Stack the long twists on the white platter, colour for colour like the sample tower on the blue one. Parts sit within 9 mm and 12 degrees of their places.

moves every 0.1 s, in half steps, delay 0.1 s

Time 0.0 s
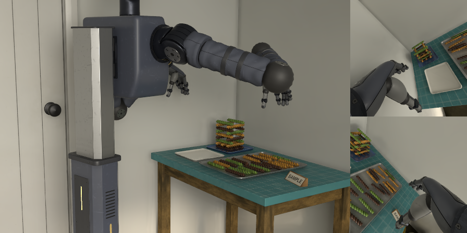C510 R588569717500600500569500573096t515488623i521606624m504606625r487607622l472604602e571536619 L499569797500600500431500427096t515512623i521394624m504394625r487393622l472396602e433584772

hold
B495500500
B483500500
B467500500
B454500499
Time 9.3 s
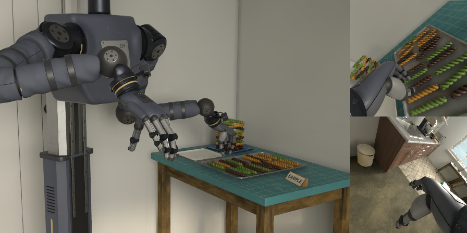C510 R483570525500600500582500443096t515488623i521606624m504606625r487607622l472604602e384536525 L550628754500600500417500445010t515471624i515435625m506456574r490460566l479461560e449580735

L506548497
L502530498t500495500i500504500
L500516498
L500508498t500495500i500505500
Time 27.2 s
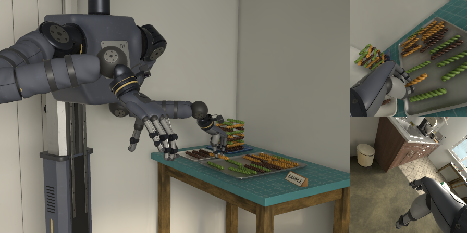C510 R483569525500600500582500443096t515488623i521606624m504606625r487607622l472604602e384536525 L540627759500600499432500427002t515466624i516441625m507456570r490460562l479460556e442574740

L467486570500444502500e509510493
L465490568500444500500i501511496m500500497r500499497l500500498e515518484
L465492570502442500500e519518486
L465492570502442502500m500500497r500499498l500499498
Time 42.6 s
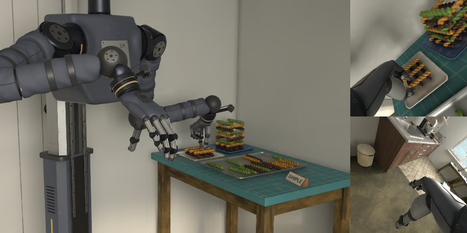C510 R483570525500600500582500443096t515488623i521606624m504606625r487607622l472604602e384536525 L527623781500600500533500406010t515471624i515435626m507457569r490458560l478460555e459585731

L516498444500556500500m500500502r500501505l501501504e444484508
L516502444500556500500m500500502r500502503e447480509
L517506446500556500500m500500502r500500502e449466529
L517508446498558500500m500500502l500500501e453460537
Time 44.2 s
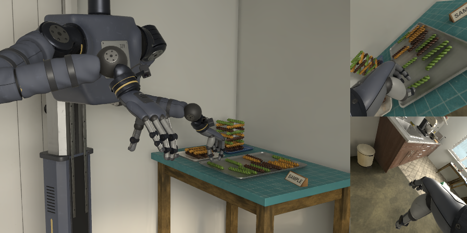C510 R483569525500600500582500443096t515488623i521606624m504606625r487607622l472604602e384536525 L537630746500600500414500449010t515471624i515435626m507457574r490460566l479461560e438565748

L500502502
L500514500
L498526498500502500500
L498528500
L500524500t500496500i500505500
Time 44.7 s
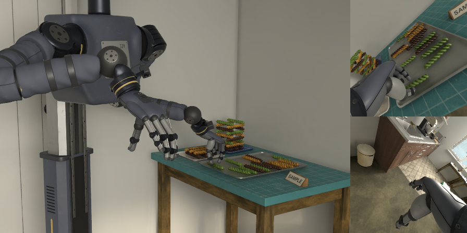C510 R483570525500600500582500443096t515488623i521606624m504606625r487607622l472604602e384536525 L537634745500600500414500450010t515471624i515435626m507457574r490460566l479461560e438566747

L500516500t500495500
L500508500i500506500
Lt500496500i501506500
L498500500t500500499i500503500
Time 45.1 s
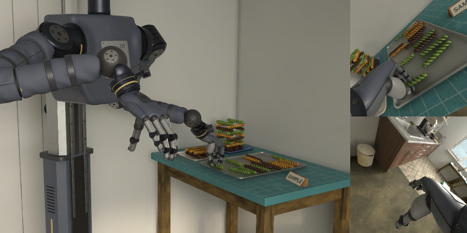C510 R483570524500600500582500443096t515488623i521606624m504606625r487607622l472604602e384536525 L537636745501600501414501450004t515467625i515439626m507457574r490460566l479461560e439567746

L498486500t500496499i501506498m500500499l500500499
L499470506t501491497i502509496m500500497r500500497l501500498
L497460534t501487497i502511496l501500497
L493460567498498500500t501488496m500500497r500500497e486472518
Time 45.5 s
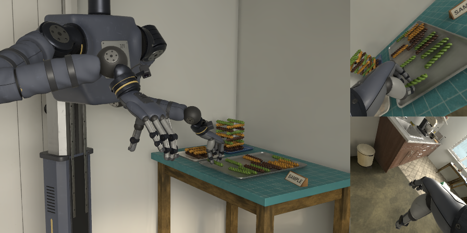C510 R483570524500600500582500443096t515488623i521606624m504606625r487607622l472604602e384536525 L537630748500600501414500449003t515467624i516442625m507457572r490460563l479461558e438564749

L488464598m500500497r500500497l501500497e479488496
L484470616500498500500m500500497r500500497e482504484
L484476624502498500500m500500497r500500497l501499498e494512484
L484482624t502490497m500500497r500499497l500500498e507516489
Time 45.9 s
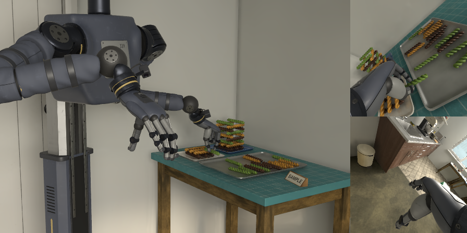C510 R483569525500600500582500443096t515488623i521606624m504606625r487607622l472604602e384536525 L534624772500600500415500448002t515466624i516442625m507457568r490460560l479461555e435563748

L486486620500498500500e518512500
L487490608m500500497r500499498l500500498e521502512
L491494585502498500500
L492498563m500499497r499499498l500499499
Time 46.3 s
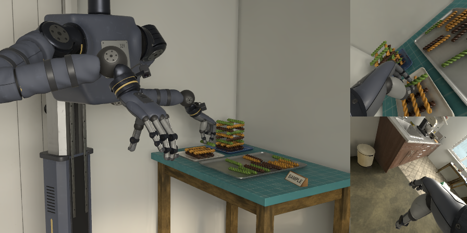C510 R483569525500600500582500443096t515488623i521606624m504606625r487607622l472604602e384536525 L532621795500600499415500447002t515466624i516442625m507456565r490459558l479461552e439564750

L495500535502498500500
hold
Lm500499499r500499499l500499499
hold
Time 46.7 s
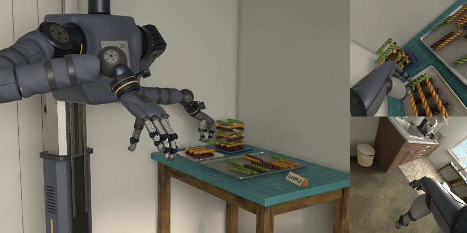C510 R483570525500600500582500443096t515488623i521606624m504606625r487607622l472604602e384536525 L531621800500600500416500446002t515466624i516442625m507455563r490458556l478460552e440563751

hold
hold
L498518500
L498532498
L500532498
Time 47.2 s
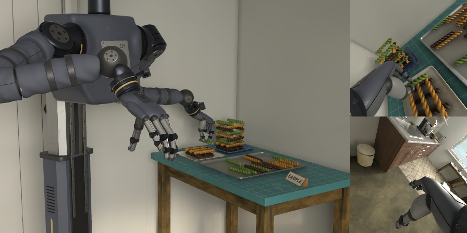C510 R483570525500600500582500443096t515488623i521606624m504606625r487607622l472604602e384536525 L531624800500600500416500446003t515466624i516442625m507455563r490458556l478459551e440564751

L502522500t501492498i501508498
L500510500t500497499i500503499
L498506500t500501500i500499500
Lt500502500i500498500
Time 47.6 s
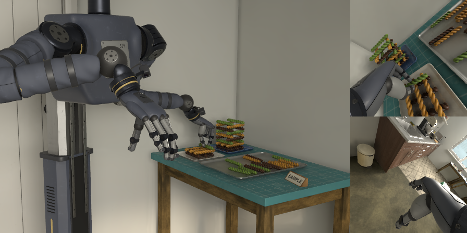C510 R483570524500600500582500443096t515488623i521606624m504606625r487607622l472604602e384536525 L531627799500600500416501446004t515466624i516441626m507455563r490458556l478459551e441565750

L500502502498500500500t500503500i500497500
L500484500t500503500
L504466496i500498500
L516460476i499498500m500500502r500502503l501502502
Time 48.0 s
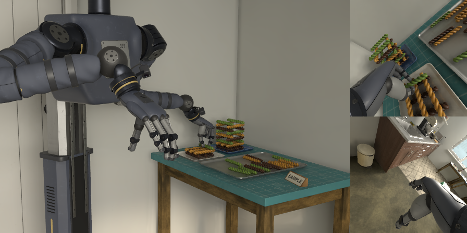C510 R483569525500600500582500443096t515488623i521606624m504606625r487607622l472604602e384536525 L531625799500600500416500446009t515470624i516438626m507455563r490458556l478459551e440564751

L531464451500502500500i499498500m500502507r500502506l501502505
L549482425m500501505r500501505l500500504
L561502409500502502500t500501501m499501507r500500503l500500503
L567516403m499500505r500500502l500500502
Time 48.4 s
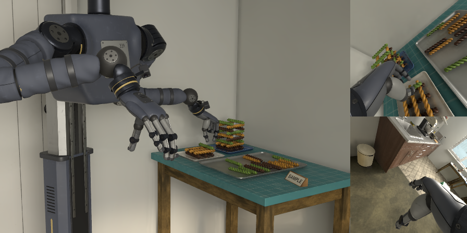C510 R483569525500600500582500443096t515488623i521606624m504606625r487607622l472604602e384536525 L539620787500600500415500447010t515470624i515435626m507456568r490459561l478460555e443568748

L565522403500504500500m500500505r500500502
L559528410r500500502l500500502
L552530418m500500502r500500502
L542528435500502500500r500500502l501500502
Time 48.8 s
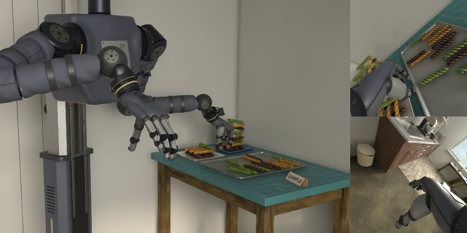C510 R483569525500600500582500443096t515488623i521606624m504606625r487607622l472604602e384536525 L552625767500600500414500449010t515471625i515435626m507456573r490459564l478461558e453578741

L530526455r500500502
L514516478
L503506494
hold
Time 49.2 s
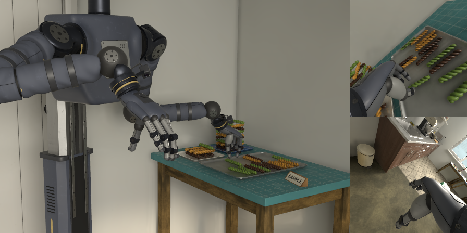C510 R483570525500600500582500443096t515488623i521606624m504606625r487607622l472604602e384536525 L557629758500600500414500449010t515471625i515435626m506457574r490459566l479461559e456581738

hold
L500512500500502500500
L500526500
L500530500
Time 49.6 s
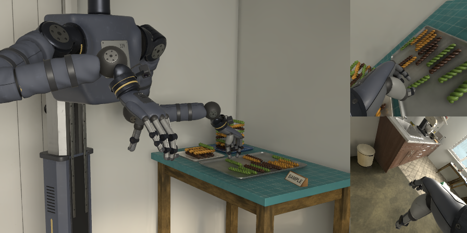C510 R483570525500600500582500443096t515488623i521606624m504606625r487607622l472604602e384536525 L557631758500600500413500450010t515471625i515435626m506457574r490459566l479461559e456581738

L500524500t500494500i501506500
L500514498
L500508500t500493500i501507500
Lt500498499i500504499
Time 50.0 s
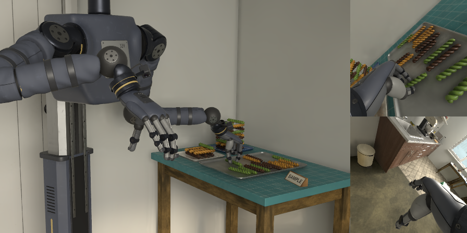C510 R483569525500600500582500443096t515488623i521606624m504606625r487607622l472604602e384536525 L558636758500600500413500450004t515467625i516439626m506457574r490459566l479461559e456582736

L498500500t501494498i501506498m500500499
L500486500t501490496i502510496m500500497r500500497l500500498
L498468502t501487496i502512496
L483452512m500500497r500500497l501500497
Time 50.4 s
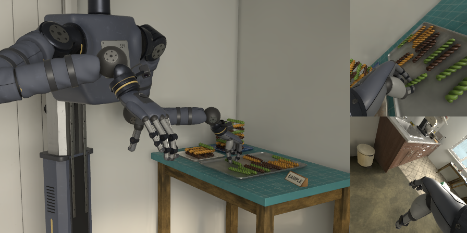C510 R483570525500600500582500443096t515488623i521606624m504606625r487607622l472604602e384536525 L558634758500600500413500450002t515466624i516441625m506456572r490459564l479461558e456581737

L464446526m500500497r500500497
L444450540500498500500m500500497l501499498
L429458553m500500497r500500497l500500498
L422468560498498500500
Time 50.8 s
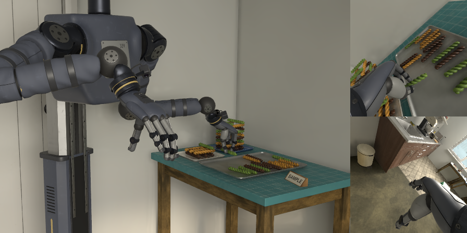C510 R483570524500600500582500443096t515488623i521606624m504606625r487607622l472604602e384536525 L548623765500600500414500449002t515466624i516441625m506456569r490459561l479460555e446575742

L418474563m500500497r500499497l500500498
L416480561500498500500
L418486561t502488496m500500497r500499498l500499498
L421498558500498500500
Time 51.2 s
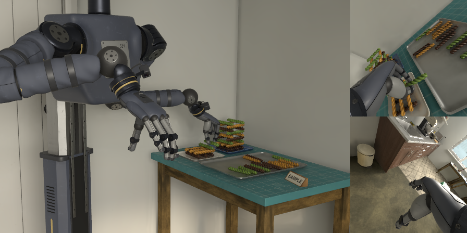C510 R483569525500600500582500443096t515488623i521606624m504606625r487607622l472604602e384536525 L531618778500600500414500448002t515466624i516441625m506456566r490459558l479460553e431564744

L429508553500498500500m500499498r499499498
L446518542500498500500m500499498l500499499
L465522528500498500500
L483516512
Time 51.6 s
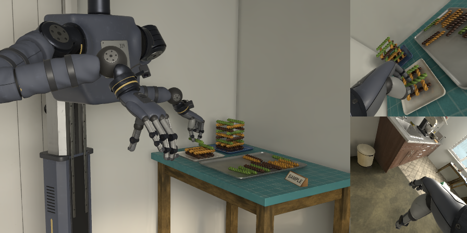C510 R483569525500600500582500443096t515488623i521606624m504606625r487607622l472604602e384536525 L517620789500600500415500447003t515466624i516441626m507455563r490458556l478459552e424559743

L496506502
L500502500
hold
L500502500
L502518500
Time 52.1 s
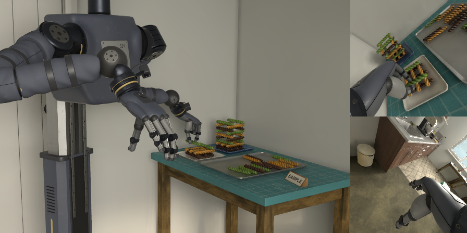C510 R483570525500600500582500443096t515488623i521606624m504606625r487607622l472604602e384536525 L516621790500600500415500447003t515466624i516441626m507455563r490458556l478459551e424559743

L502532500
L502530498
L500520500t501491498i501509497r500499500
L500512500t500497499i500503499
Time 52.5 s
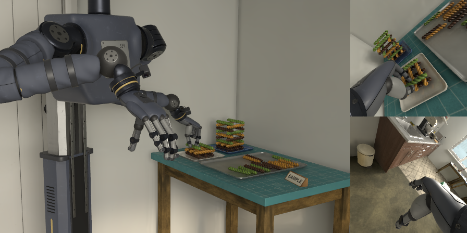C510 R483570525500600500582500443096t515488623i521606624m504606625r487607622l472604602e384536525 L516627790500600500415500447003t515466624i516441626m507455563r490458556l478459551e426562742

L500506500t500501500i500499500r500501500
Lt500502500i500498500r500501500
L500500500t501503500i500496500
L500484500t500503500i499495500
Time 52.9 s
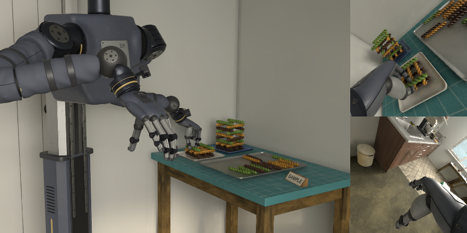C510 R483570524500600500582500443096t515488623i521606624m504606625r487607622l472604602e384536525 L516628790500600500415500447006t515468625i516440625m507455563r490458556l478459551e426562742

L504466498
L528458483500498500500m500500502r500501502l500501503
L555460466500496500500i500499500m500501507r500501506
L585474449500496500500m500501505l501503504
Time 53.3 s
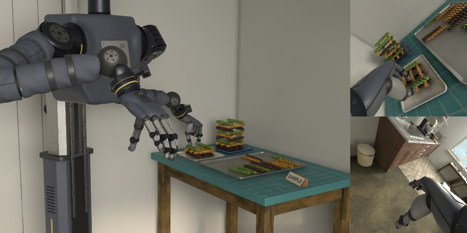C510 R482569525500600500582500443096t515488623i521606624m504606625r487607622l472604602e384536525 L520621787500600500416500446011t515471625i515435626m507455564r490459558l478459553e428563743

L602488439500496502500m500501507l501501505
L610498437500496502500m500500505r500500502
L610504435500494500500m500500505r500500502
L610508435r500500502l500500502
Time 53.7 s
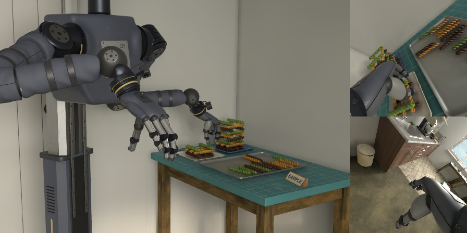C510 R483569525500600500582500443096t515488623i521606624m504606625r487607622l472604602e384536525 L542619774500600500418500443010t515471625i515435626m507457572r490459563l479461558e446574743

L608512435500496500500r500500502
L608516435500496500500r500500502
L606520435500494500500
L600526440
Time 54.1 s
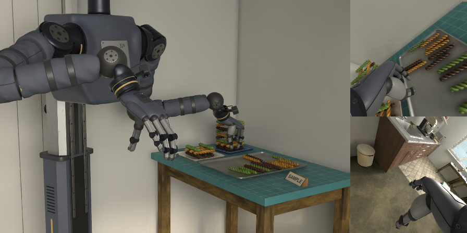C510 R483569525500600500582500443096t515488623i521606624m504606625r487607622l472604602e384536525 L565622760500600500420499440010t515471625i515435626m507457574r490459565l478461560e468582739

L589530445502496500500
L566530457502496498500e564510473
L545528471500496498500
L523518486
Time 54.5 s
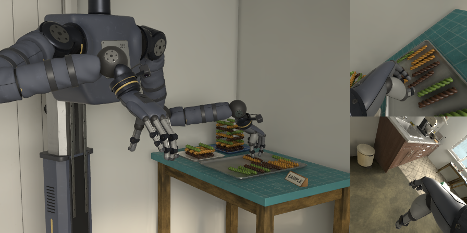C510 R483570524500600500582500443096t515488623i521606624m504606625r487607622l472604602e384536525 L582628749500600500422500438010t515471625i515435626m507457574r490459566l478461560e483585732

hold
hold
hold
hold
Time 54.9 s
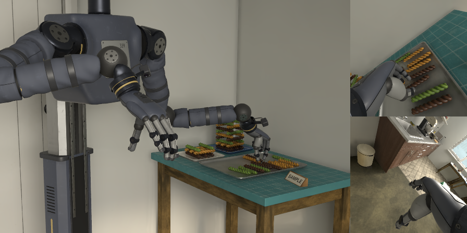C510 R483570525500600500582500443096t515488623i521606624m504606625r487607622l472604602e384536525 L584629748500600500422500437010t515471625i515435626m507457574r490459566l478461560e484585732

L500514500
L500528500
L500530500
L500524502t500495500i500505500
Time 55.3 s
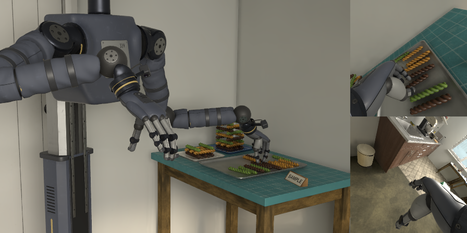C510 R483570525500600500582500443096t515488623i521606624m504606625r487607622l472604602e384536525 L584633748500600500422500437010t515471625i515435626m507457574r490459566l478461560e484586731

L502514502
L502506500t500495500i500506500
Lt500495500i501506500
L500500500t500498499i500503499
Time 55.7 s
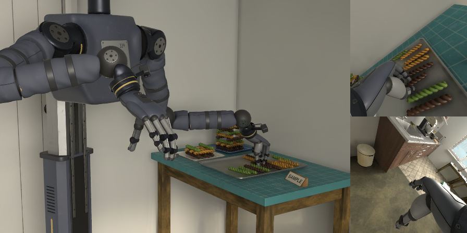C510 R483569525500600500582500443096t515488623i521606624m504606625r487607622l472604602e384536525 L585636748500600500422500437004t515467625i515439626m507457574r490459566l478461560e484586730

L498486500t501494498i501507498m500500499r500500499l501500499
L494470503500496500500t501490496i502511496m500500497r500500497l501500497
L478462518500484500500t501488496i502511496
L454464539500470500500t501488496i502512496m500500497r500500497l501500497
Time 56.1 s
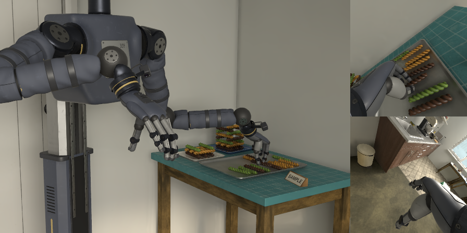C510 R483570525500600500582500443096t515488623i521606624m504606625r487607622l472604602e384536525 L584631749500600500424500435003t515466624i516441626m507456572r490459564l479461558e483586731

L431470555500458500500m500500497r500500497l501500497
L418474565500452500500m500500497e459506496
L413478571500448502500m500500497r500500497l500500498e462504498
L413480573500448502500m500500497l500500498e467504495
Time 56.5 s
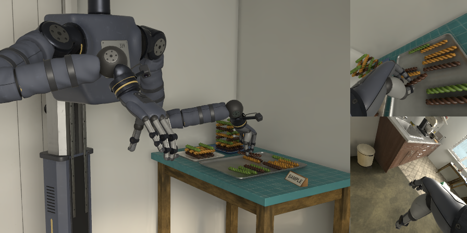C510 R483570525500600500582500443096t515488623i521606624m504606625r487607622l472604602e384536525 L568625761501600500448500415002t515466624i516441626m507456568r490460560l479461555e474587730

L411482571500448502500m500500497r500499497l500500498e471504493
L413482571500448500500e475502494
L411484571500448500500m500500497l500499499e481500496
L411486571500448502500e488500499
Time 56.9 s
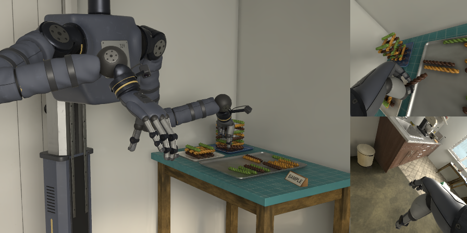C510 R483569525500600500582500443096t515488623i521606624m504606625r487607622l472604602e384536525 L550621777501600500485500401002t515466624i516441626m507456565r490459557l479461552e468588729

L413488571500446502500t502488497m500499498r500499499l500499499e492498503
L415488571500446502500e497496506
L418490569500448502500e501496510
L426492562500450502500r499499499l500499499e507496511
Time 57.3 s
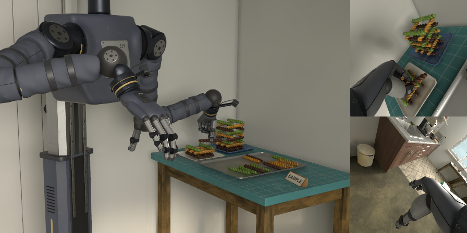C510 R483569525500600500582500443096t515488623i521606624m504606625r487607622l472604602e384536525 L531618792500600499524499403003t515465624i516441626m507455563r490458557l478459551e467587730

L441496548502454502500e511496511
L457500534502464500500
L478500518500480500500
hold
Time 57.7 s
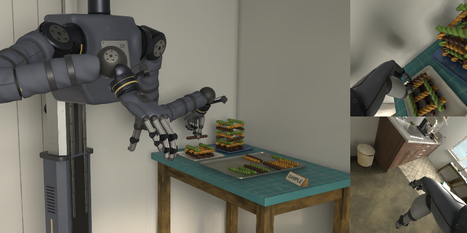C510 R483569525500600500582500443096t515488623i521606624m504606625r487607622l472604602e384536525 L519618802501600500552500415003t515465624i516441626m507455563r490457556l478459551e469586732

L500500500500498502500
L500500500
L500502500
L500516500
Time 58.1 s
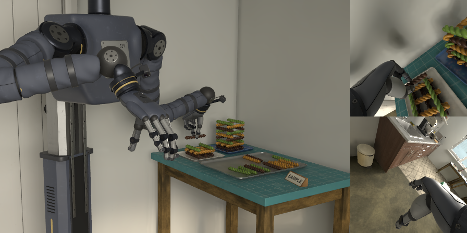C510 R483570525500600500582500443096t515488623i521606624m504606625r487607622l472604602e384536525 L519618802500600500554500416003t515465624i516441626m507455563r490457556l478459551e470586732

L500532500
L500532500
L500520500t501491497i501509497
L500510500t500497499i500503499
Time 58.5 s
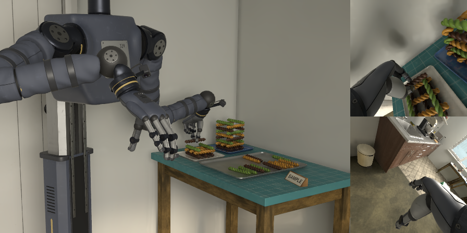C510 R483569525500600500582500443096t515488623i521606624m504606625r487607622l472604602e384536525 L519623802500600500554500416003t515465624i516441626m507455563r490457556l478459551e470587730

L500506500t500501500i500499500
L500502500t500502500i500498500
L500498500t500503500i500497500
L500482500t500504500i499496500
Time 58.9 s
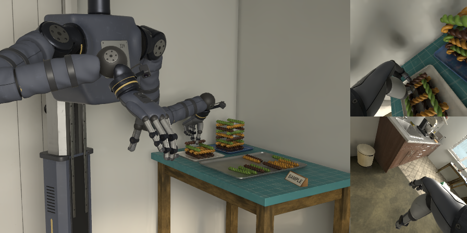C510 R483570524500600500582500443096t515488623i521606624m504606625r487607622l472604602e384536525 L519624802500600500554500416006t515468624i516438626m507455563r490457556l478459551e470587730

L504466498500502500500m500500501
L520460478500516500500i500498500m500500502r500503503l500501501
L539466452500532500500m500501507r500502506l501502505
L557480428500544500500m499501505r500501505l501501504e480506486
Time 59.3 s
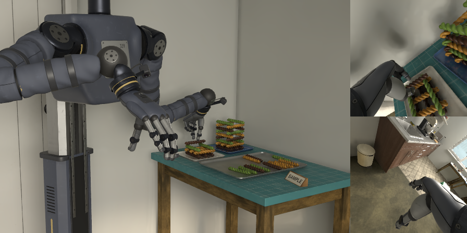C510 R483569525500600500582500443096t515488623i521606624m504606625r487607622l472604602e384536525 L522617799500600500547500411011t515471624i515435626m507455564r490459557l478459551e469587730

L570492415500552500500m499502505r500500503l501501506e482506484
L575500410500554500500m500501504r500500502e488506481
L577506408500554498500r500500502l500501504e492506485
L577512408498554498500m500500502r500500502l500500502
